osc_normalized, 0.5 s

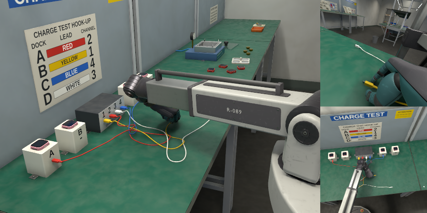R 459 -451 15, -7 -43 -90, -99 10 3, 6, tips 15 30 122, 15 66 123, 7 36 87, -9 32 79, -18 32 70. Base. Camera 304 737 590, 15 -90 -40, -99 -15 -3

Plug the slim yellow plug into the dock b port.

[-0.001, -0.002, 0.000, -0.027, 0.007, 0.000, 0.99, 0.003, 0.039, -0.001, 0.002, -0.011, -0.003, 0.000, 0.000, 0.000, 0.000, 0.000, 0.000, 0.000, 0.000, 0.000, 0.000, 0.000, 0.000]
